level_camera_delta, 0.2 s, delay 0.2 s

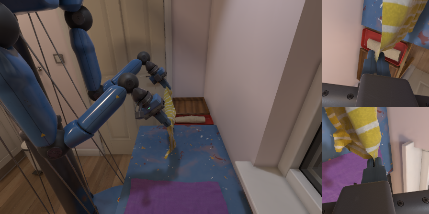R 7 390 570, 60 80 1, 80 -60 -4, 2. L 27 391 934, 59 80 -7, -80 60 4, 5. Base. Camera 1504, -2 48 87, 100 5 0

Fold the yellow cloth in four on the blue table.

R456503503500500494501 L457502502500500494499 B500500500
